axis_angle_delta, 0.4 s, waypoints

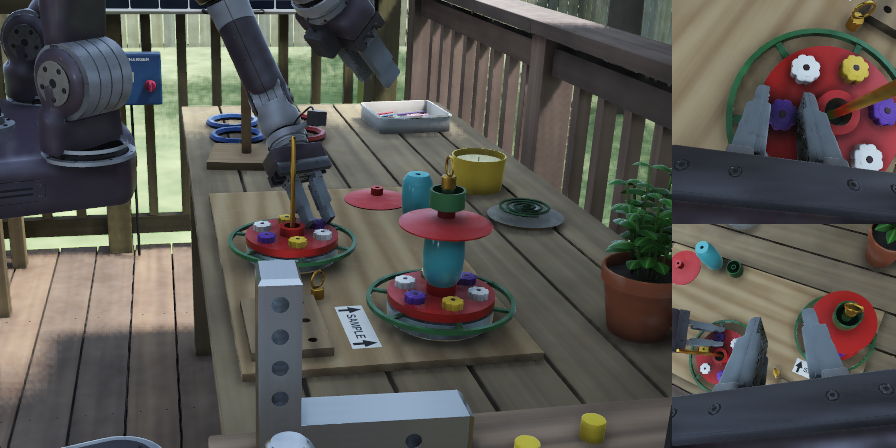R 389 -426 347, 67 19 -72, 27 -96 0, 34. L 408 -212 75, 7 -70 -71, -99 -10 -1, 27. Camera -167 -1448 557, 42 84 -34, 90 -43 2

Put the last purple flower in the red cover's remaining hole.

right position: 0.1 0.0 0.0
left position: 0.1 0.0 0.1; rotation: 0.57 0.24 -0.79 1.3; gripper: 1.5
